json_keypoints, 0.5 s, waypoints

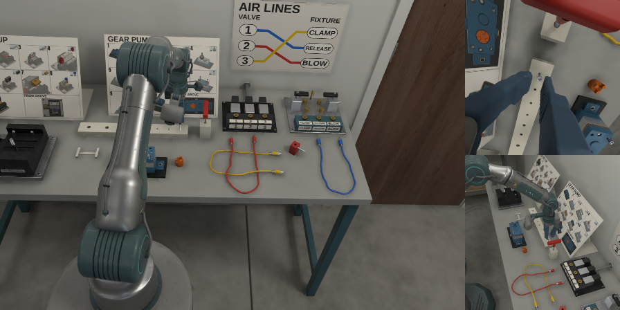R 677 108 935, -1 -1 -100, -95 -30 1, 19. Camera -329 -312 1928, 66 14 -73, 27 -96 6
{"arm": {"points": [678.1, 109.1, 1054.7, 695.6, 114.4, 934.4, 658.1, 102.6, 934.9]}}

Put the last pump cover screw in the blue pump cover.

{"arm": {"points": [677.3, 109.2, 1019.6, 696.0, 115.0, 899.6, 658.5, 103.3, 899.6]}}
